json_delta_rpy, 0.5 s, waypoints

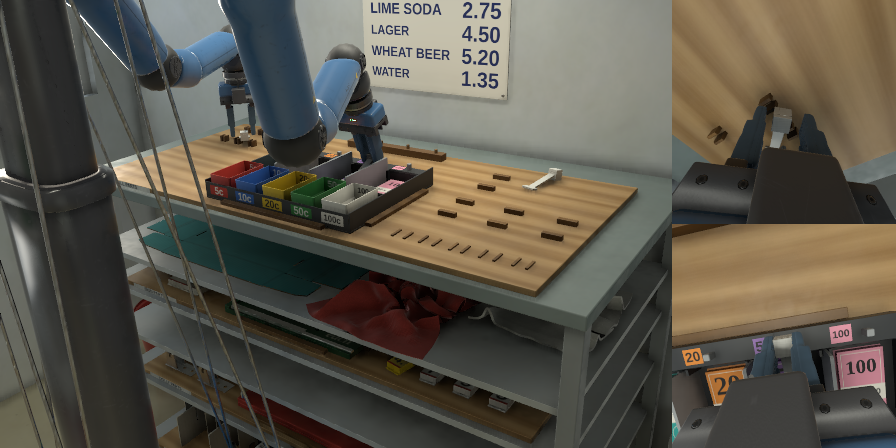R 574 -51 62, 35 0 -94, 1 -100 0, 19. L 613 372 54, 1 0 -100, -71 70 0, 40. Base. Camera -600 -883 514, 72 58 -39, 61 -79 -5

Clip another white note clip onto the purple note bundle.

{"right": {"position": {"x": 1.1, "y": -0.4, "z": -14.4}, "grip": 0.00}, "left": {"position": {"x": 2.2, "y": 0.0, "z": -1.4}, "rotation": {"roll": 0.0, "pitch": 0.2, "yaw": 0.0}}, "base": {"forward": 0.1, "left": 0.0, "turn_left": 0.0}}
